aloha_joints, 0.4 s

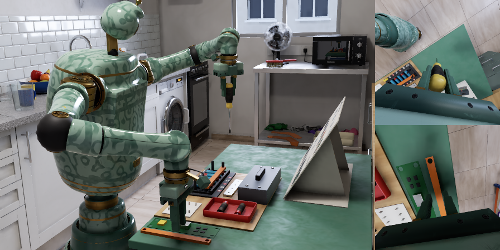R joints 85 73 -92 111 -127 91 19, 431 -375 44, 0 0 -100, -11 -99 0, 28. L joints 117 62 -87 113 -127 136 131, 430 310 274, -3 5 -100, 78 63 1, 29. Torso joints 276. Base. Camera 768 -1375 568, -28 93 -24, 96 28 -3
[2.044, 1.089, -1.511, 1.973, -2.208, 2.375, 2.281, 0.26, 1.492, 1.274, -1.608, 1.944, -2.219, 1.593, 0.328, 0.25, 0.276, 0.000, 0.000, 0.000]

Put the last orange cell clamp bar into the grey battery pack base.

[2.045, 1.088, -1.511, 1.973, -2.209, 2.376, 2.281, 0.17, 1.429, 1.255, -1.619, 1.914, -2.231, 1.516, 0.362, 0.25, 0.276, 0.000, 0.000, 0.000]
